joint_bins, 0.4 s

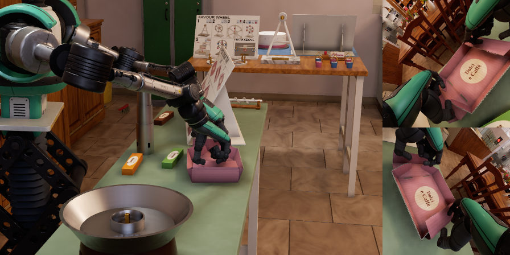R joints 90 56 -108 105 60 -46 37, 501 -190 900, -7 -11 -99, 90 42 -11, 20, tips 17 23 106, 17 72 108, 6 44 74, -10 40 66, -22 39 60. L joints 60 24 -71 94 37 -75 44, 511 3 907, -8 8 -99, -94 33 11, 18, tips 17 -24 106, 17 -70 107, 6 -43 74, -10 -40 66, -22 -39 60. Torso joints 318. Camera 351 -1726 1454, 6 96 -28, 100 -6 0

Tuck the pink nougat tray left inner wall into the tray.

128 128 128 128 128 128 128 61 128 128 128 129 128 127 128 128 128 128 128 128 128 128 128 128 130 125 123 142 144 90 74 128 130 128 128 126 128 128 128 128 128 128 128 128 128 128 128
